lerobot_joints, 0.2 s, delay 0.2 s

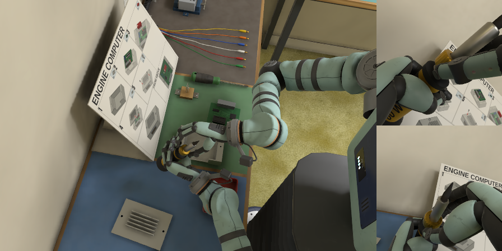R joints 46 31 -50 131 28 -115 134, 481 -48 993, 53 36 -77, 84 -38 40, 27, tips 13 21 104, 18 61 105, 3 60 105. L joints 37 18 -55 92 97 38 0, 520 -84 956, 37 -92 13, -91 -39 -15, 0, tips 12 -39 101, 17 -35 103, 3 -37 102. Torso joints 249. Base. Camera 458 321 1736, 3 -51 -86, -98 -17 6
{"right_j1.pos": 45.7, "right_j2.pos": 31.3, "right_j3.pos": -50.0, "right_j4.pos": 130.5, "right_j5.pos": 28.3, "right_j6.pos": -115.3, "right_j7.pos": 134.1, "right_grip.pos": 33, "right_thumb_x.pos": 12.6, "right_thumb_y.pos": 20.6, "right_thumb_z.pos": 104.3, "right_index_x.pos": 17.6, "right_index_y.pos": 60.7, "right_index_z.pos": 105.3, "right_middle_x.pos": 3.5, "right_middle_y.pos": 59.7, "right_middle_z.pos": 105.2, "left_j1.pos": 36.5, "left_j2.pos": 17.7, "left_j3.pos": -55.0, "left_j4.pos": 92.0, "left_j5.pos": 97.5, "left_j6.pos": 38.4, "left_j7.pos": -0.1, "left_grip.pos": 0, "left_thumb_x.pos": 11.6, "left_thumb_y.pos": -39.4, "left_thumb_z.pos": 100.7, "left_index_x.pos": 17.2, "left_index_y.pos": -35.0, "left_index_z.pos": 102.5, "left_middle_x.pos": 3.4, "left_middle_y.pos": -37.2, "left_middle_z.pos": 102.4, "t1.pos": 248.7, "forward.pos": 0.0, "left.pos": 0.0, "turn_left.pos": 0.0}

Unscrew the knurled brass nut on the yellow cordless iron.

{"right_j1.pos": 42.9, "right_j2.pos": 23.2, "right_j3.pos": -49.2, "right_j4.pos": 127.7, "right_j5.pos": 24.0, "right_j6.pos": -126.2, "right_j7.pos": 141.5, "right_grip.pos": 24, "right_thumb_x.pos": 13.3, "right_thumb_y.pos": 26.5, "right_thumb_z.pos": 103.6, "right_index_x.pos": 17.6, "right_index_y.pos": 55.6, "right_index_z.pos": 105.5, "right_middle_x.pos": 3.4, "right_middle_y.pos": 55.2, "right_middle_z.pos": 105.2, "left_j1.pos": 36.6, "left_j2.pos": 17.6, "left_j3.pos": -55.0, "left_j4.pos": 92.0, "left_j5.pos": 97.7, "left_j6.pos": 38.3, "left_j7.pos": -0.3, "left_grip.pos": 0, "left_thumb_x.pos": 26.4, "left_thumb_y.pos": -69.2, "left_thumb_z.pos": 79.8, "left_index_x.pos": 14.2, "left_index_y.pos": -9.1, "left_index_z.pos": 82.2, "left_middle_x.pos": 4.9, "left_middle_y.pos": -28.0, "left_middle_z.pos": 96.4, "t1.pos": 249.0, "forward.pos": 0.0, "left.pos": 0.0, "turn_left.pos": 0.0}
